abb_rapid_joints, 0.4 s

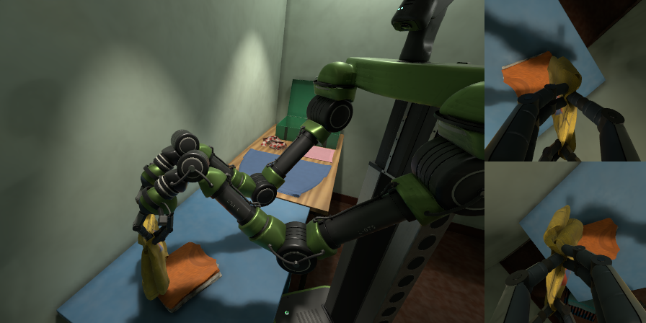R joints -6 36 101 12 -84 168, 708 -124 280, 23 6 -97, -90 -37 -24, 0, tips 0 -11 143, 12 3 147, -12 2 146. L joints -26 39 94 -26 -85 -157, 693 -1 280, 24 3 -97, 96 12 24, 0, tips 0 11 144, 12 -3 146, -12 -3 146. Torso joints 579. Base. Camera 567 482 742, -21 -87 -46, -98 22 2
T_ROB_R: MoveAbsJ [-6.4,35.8,101.0,11.5,-83.9,168.3], vmax, fine, tool0;
T_ROB_R: g_MoveTo 0.0;
T_ROB_R: Set_thumb [0.0,-11.3,143.1];
T_ROB_R: Set_index [11.5,2.6,146.6];
T_ROB_R: Set_middle [-11.5,1.8,145.5];
T_ROB_L: MoveAbsJ [-25.9,39.1,94.3,-26.2,-84.6,-156.6], vmax, fine, tool0;
T_ROB_L: g_MoveTo 0.0;
T_ROB_L: Set_thumb [0.0,11.5,143.8];
T_ROB_L: Set_index [11.5,-3.2,146.3];
T_ROB_L: Set_middle [-11.5,-2.5,145.7];
Set_torso [578.9];
Set_base [0.0,0.0,0.0];

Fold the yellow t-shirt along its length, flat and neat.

T_ROB_R: Set_thumb [0.0,12.6,129.9];
T_ROB_R: Set_index [11.5,-19.2,133.7];
T_ROB_R: Set_middle [-11.5,-17.5,134.0];
T_ROB_L: Set_thumb [0.0,-13.6,129.5];
T_ROB_L: Set_index [11.5,18.1,134.0];
T_ROB_L: Set_middle [-11.5,17.1,134.3];
Set_base [-0.1,0.0,-0.2];
